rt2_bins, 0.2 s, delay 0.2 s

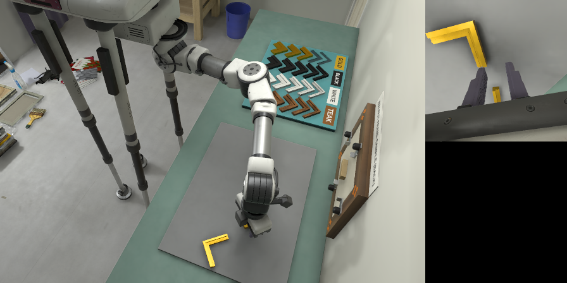R 690 -454 59, 0 0 -100, 70 -71 0, 30. Base. Camera 715 -816 896, -22 58 -79, 93 36 0

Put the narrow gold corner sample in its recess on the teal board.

0 128 128 128 128 128 128 186 129 140 128
